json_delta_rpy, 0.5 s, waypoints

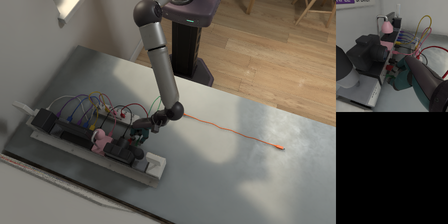R 734 65 834, 56 -3 -83, -4 -100 1, 0, tips 16 37 123, 16 57 125, 7 45 62, -10 43 56, -22 42 51. Base. Camera 969 316 1797, -39 -17 -90, -37 93 -1

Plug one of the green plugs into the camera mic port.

{"arm": {"position": {"x": 10.1, "y": 5.5, "z": 0.6}, "rotation": {"roll": 0.3, "pitch": -0.1, "yaw": -9.5}, "thumb": {"thumb_x": 4.3, "thumb_y": 23.9, "thumb_z": -10.9}, "index": {"index_x": 4.7, "index_y": -24.3, "index_z": -11.5}, "middle": {"middle_x": -0.1, "middle_y": 0.0, "middle_z": 0.4}, "ring": {"ring_x": -0.5, "ring_y": -0.5, "ring_z": 0.4}, "little": {"little_x": 0.4, "little_y": 0.0, "little_z": 0.0}}, "base": {"forward": 0.1, "left": 0.0, "turn_left": 0.0}}
